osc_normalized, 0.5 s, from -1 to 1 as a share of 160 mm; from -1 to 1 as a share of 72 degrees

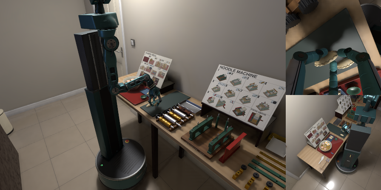R 289 217 61, 3 0 -100, -99 -16 -3, 27, tips 0 -24 152, 17 10 152, -19 11 152. Base. Camera 933 -772 836, -53 68 -50, 81 59 -5

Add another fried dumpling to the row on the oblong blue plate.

[-0.525, 0.429, 0.031, -0.035, -0.091, 0.021, 0.84, 0.000, 0.000, 0.000, 0.000, 0.000, 0.000, 0.000, 0.000, 0.000, 0.000, 0.000, 0.000]
